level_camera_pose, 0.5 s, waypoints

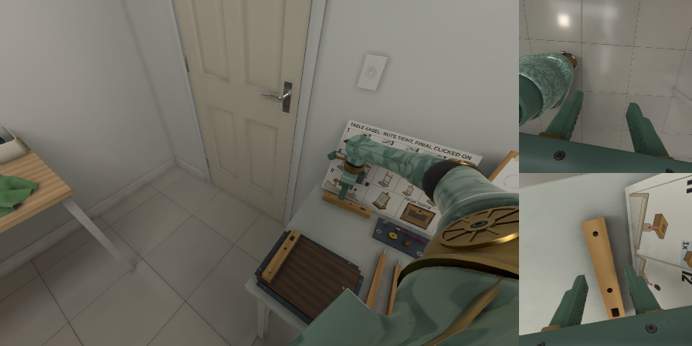R 326 597 550, 0 100 -1, 53 0 85, 46. L -501 395 -68, 1 100 -1, -71 1 70, 54. Base. Head -35 42. Camera 665, 0 67 74, 100 0 0
R582649388500600499553500585046 L375599233501600499429501570054 B500500500 E500500

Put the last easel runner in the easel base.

R581663387500600499554501584040
